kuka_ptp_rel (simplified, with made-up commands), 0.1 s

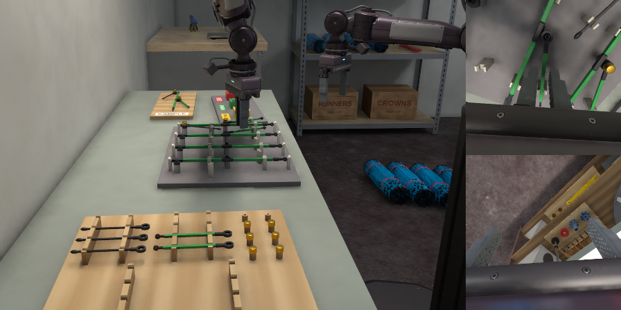R joints -17 5 -15 114 1 -97 14, 352 -149 81, 0 0 -100, 0 100 0, 110. L joints 65 43 -98 93 -66 -19 19, 427 193 63, 0 0 -100, 87 -49 0, 14. Torso joints 818. Base. Camera -298 1130 412, 59 -73 -35, -78 -63 0

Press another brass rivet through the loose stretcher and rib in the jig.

L: PTP_REL {A1 0.79, A2 1.93, A3 -0.60, A4 2.39, A5 -0.02, A6 -0.12, A7 1.49}
L: GRIP(23.7)
